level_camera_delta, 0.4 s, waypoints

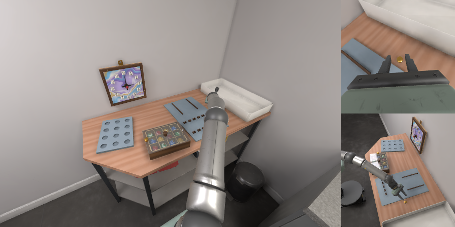R 351 621 916, 30 67 68, 91 0 -41, 40. Camera 703, 0 62 78, 100 0 0

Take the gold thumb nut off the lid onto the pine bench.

R444447456490511504500
